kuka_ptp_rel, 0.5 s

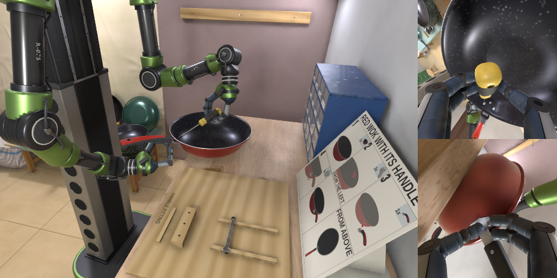R joints -89 -25 72 75 72 -92, 262 17 930, 55 73 41, -79 30 54, 8, tips 0 -13 130, 12 12 130, -12 12 130. L joints -2 -4 120 -160 104 -12, 375 164 1009, -46 -7 -89, 81 -44 -38, 25, tips 0 21 144, 12 -21 145, -12 -21 146. Torso joints 753. Base. Camera 679 -742 1439, -29 82 -49, 94 34 2

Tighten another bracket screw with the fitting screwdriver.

R: PTP_REL {A1 5.43, A2 -0.67, A3 3.41, A4 -3.47, A5 -5.02, A6 -1.45}
R: GRIP(8.0)
L: GRIP(10.1)
